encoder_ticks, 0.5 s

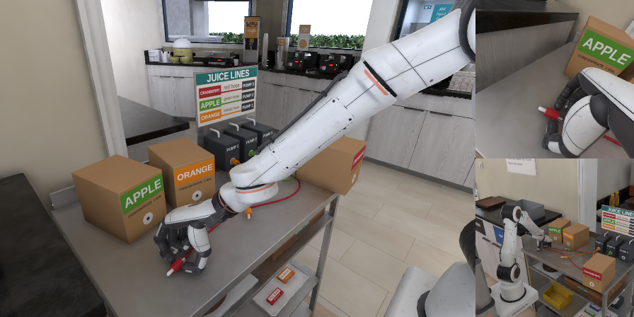R joints -22 16 123 -82 -8 102, 577 283 -2, -3 26 -96, 97 24 4, 10, tips 25 44 154, 25 89 157, 9 62 105, -14 57 93, -30 56 84. Torso joints 466. Base. Camera 172 521 504, 62 -66 -44, -72 -69 2
1796,2230,3453,1112,1959,3207,10,25,44,154,25,89,157,9,62,105,-14,57,93,-30,56,84,466,0,0,2048

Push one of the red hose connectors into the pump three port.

1797,2230,3453,1117,1958,3202,6,25,44,154,26,84,156,9,62,105,-14,57,94,-30,56,84,466,0,0,2048
